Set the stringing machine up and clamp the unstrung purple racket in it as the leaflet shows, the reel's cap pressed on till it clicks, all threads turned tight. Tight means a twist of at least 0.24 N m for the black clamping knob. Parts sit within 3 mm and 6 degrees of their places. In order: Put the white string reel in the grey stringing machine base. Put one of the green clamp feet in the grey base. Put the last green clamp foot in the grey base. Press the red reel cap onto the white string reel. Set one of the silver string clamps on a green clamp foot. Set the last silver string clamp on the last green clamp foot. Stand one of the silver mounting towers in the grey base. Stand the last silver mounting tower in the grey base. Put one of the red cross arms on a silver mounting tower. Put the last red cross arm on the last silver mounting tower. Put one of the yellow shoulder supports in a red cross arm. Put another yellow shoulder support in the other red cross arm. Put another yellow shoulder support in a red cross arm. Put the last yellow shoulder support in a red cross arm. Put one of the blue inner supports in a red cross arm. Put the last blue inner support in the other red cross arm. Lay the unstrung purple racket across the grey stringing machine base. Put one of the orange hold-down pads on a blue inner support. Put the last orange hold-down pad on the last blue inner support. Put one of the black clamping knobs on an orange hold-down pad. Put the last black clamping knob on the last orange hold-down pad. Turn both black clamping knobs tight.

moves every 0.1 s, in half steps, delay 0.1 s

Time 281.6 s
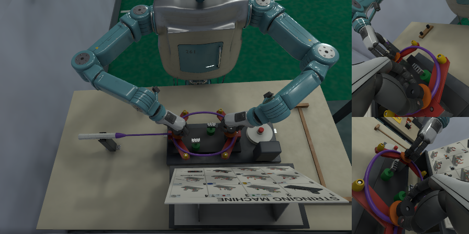C561 R485698339499600500588501453028t515525624i524568625m507568625e404649388 L539698339500600501598500479028t516475624i524431625m506431625e614654382

R501500502500596500500t502514497i499492498m499495499e510530494 L499500503499596498500
R501498502500602500500 L500500500497602499500i499506499m500506498e403480463
R503498501500606500500t503514497 L500500500499606498500t501487497
R502498499497588499500t502508498i499496499m500497499 L501498502499588498500t500493498i499503499m500503499
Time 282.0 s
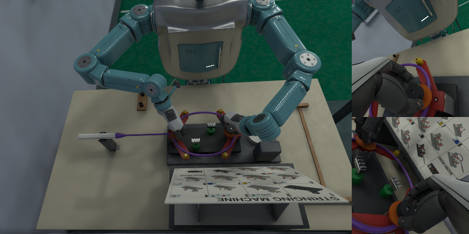C561 R485698340500600501536501407028t514525624i524568625m506568625e405652387 L539698339499600500560501420028t515475624i524432626m506431625e596653374

R502498499497550499500t501501500i500499500m501500500 L501498502499548498500t500499500i500501500m500501500
R503498501500498500500t501500500i500501500m501501500 L501500502499498498500t500501500i500499500m500499500
R503500501501442502500t501499500i500502500m500502500 L502500499498444497500t500501500i500498500m500498500e554500511
R500500500501408502500t501499500i500503500m500503500 L502500499499408498500t500501500i500497500m500497500
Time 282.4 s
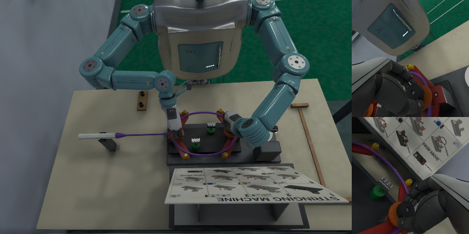C561 R485698340500600500516500401032t514522624i524569626m507569625e411653383 L539698340499600500542501409032t515478625i524431626m506431625e586652371

R498500501500398500500 L502500499500396500500t500502500i500497500m500497500
R500500500500398500500i500502500e475486521 L502500499500396500500e600504540
R499500498500400500500 L500500500500400500500
R499498498501404497500i500501500 L501500502501404502500
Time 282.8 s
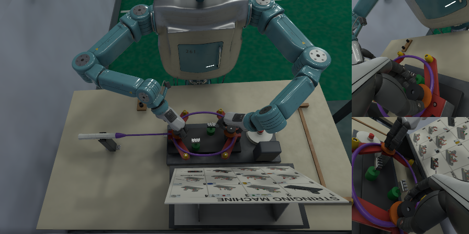C561 R485698340499600500577501437035t515522624i524572625m507571625e403652389 L539698339501600500592499461036t515479625i524428626m506428625e605653377

R500500500501404497500 L503500501499404503500e570482543
R502500499500404500500m500501500 L502500499498402501500t500499500
R502500499500406500500 L500498500499406503500
R500500500500410500500 L498500501499412503500
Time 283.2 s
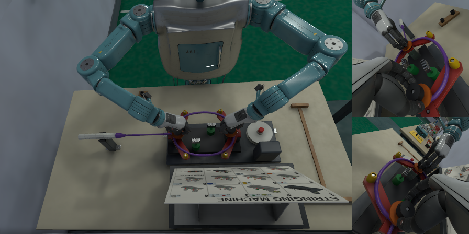C561 R485698340499600500600501501036t515521624i524572625m507572625e408654385 L539698339501600500596499529036t515479625i524427626m506428625e619649385

R500500500500410500500 L499500503501412502500e512498509
R500500500500408500500e579490458 L499500503500408500500e495526496
R500500500500404500500 L500500500498402501500
R500500500499398503500e599478463 L499498498498396501500
